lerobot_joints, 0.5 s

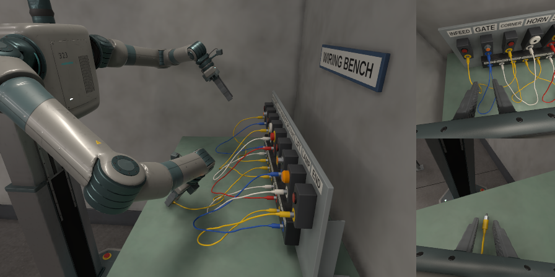R joints 57 23 -92 89 97 -72 -91, 409 -9 17, -52 28 -80, 48 88 0, 35. L joints 59 71 -56 125 57 -76 52, 611 405 321, 57 0 -82, 1 -100 0, 34. Torso joints 859. Base. Camera 667 -794 607, -13 91 -38, 99 12 -3
{"right_j1.pos": 56.7, "right_j2.pos": 23.2, "right_j3.pos": -92.5, "right_j4.pos": 89.4, "right_j5.pos": 96.5, "right_j6.pos": -72.2, "right_j7.pos": -91.2, "right_grip.pos": 27, "left_j1.pos": 59.0, "left_j2.pos": 71.2, "left_j3.pos": -55.9, "left_j4.pos": 124.6, "left_j5.pos": 57.5, "left_j6.pos": -76.5, "left_j7.pos": 51.8, "left_grip.pos": 27, "t1.pos": 859.1, "forward.pos": 0.0, "left.pos": 0.0, "turn_left.pos": 0.0}

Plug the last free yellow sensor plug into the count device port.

{"right_j1.pos": 56.8, "right_j2.pos": 23.2, "right_j3.pos": -92.6, "right_j4.pos": 89.6, "right_j5.pos": 96.2, "right_j6.pos": -72.2, "right_j7.pos": -90.8, "right_grip.pos": 0, "left_j1.pos": 59.0, "left_j2.pos": 71.2, "left_j3.pos": -55.9, "left_j4.pos": 124.6, "left_j5.pos": 57.4, "left_j6.pos": -76.5, "left_j7.pos": 51.8, "left_grip.pos": 27, "t1.pos": 859.1, "forward.pos": 0.0, "left.pos": 0.0, "turn_left.pos": 0.0}
